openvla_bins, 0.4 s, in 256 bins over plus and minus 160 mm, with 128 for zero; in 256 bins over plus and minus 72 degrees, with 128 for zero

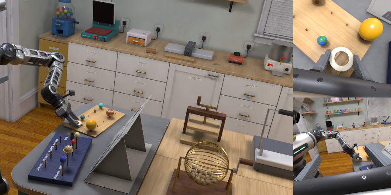R -591 -80 1442, 28 -28 92, 96 11 -26, 110. L -363 126 1936, 58 73 37, 8 40 -91, 55. Camera 1826, 13 -91 -39

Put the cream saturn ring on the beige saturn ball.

128 128 128 128 128 128 255 129 117 123 128 128 128 108
